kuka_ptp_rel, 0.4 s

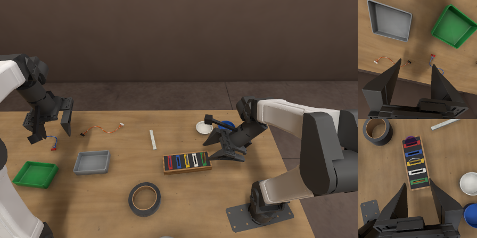R joints -6 -15 140 54 57 91, 263 -189 77, 7 54 -84, 99 -10 1, 56. L joints 1 19 81 74 90 -3, 398 296 127, 11 -1 -99, 7 100 0, 75. Camera -82 -16 645, 66 -14 -74, -21 -98 0

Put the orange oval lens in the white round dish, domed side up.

R: PTP_REL {A1 1.24, A2 4.50, A3 3.42, A4 -6.87, A5 0.65, A6 -0.19}
R: GRIP(51.3)
